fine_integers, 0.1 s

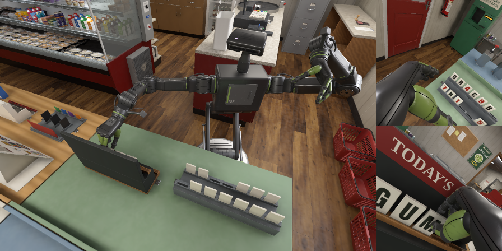R 498 -636 176, 38 -19 -91, 82 -39 42, 2, tips 16 35 123, 16 60 125, 6 45 64, -10 43 56, -22 41 51. L 376 143 399, 41 -73 -55, -83 -55 10, 96, tips 15 12 123, 21 -106 124, 4 -106 125, -13 -107 122, -28 -104 102. Base. Camera 959 -305 787, -70 0 -71, -1 100 0
49839,-63576,17614,23283,14583,3120,245,1565,3477,12347,1618,5965,12523,630,4479,6354,-1006,4318,5601,-2180,4122,5081,37575,14336,39889,21230,-10717,10709,9600,1503,1196,12309,2111,-10564,12424,400,-10618,12530,-1256,-10691,12154,-2815,-10436,10223,0,0,0

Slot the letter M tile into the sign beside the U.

49713,-63491,19000,22887,14475,3412,1183,1563,2692,12441,1558,6613,12541,630,4379,7054,-1006,3918,6101,-2080,3922,5781,37584,14346,39886,21222,-10705,10717,9600,1500,1195,12310,2112,-10563,12425,400,-10616,12531,-1257,-10692,12153,-2816,-10435,10223,0,9,0
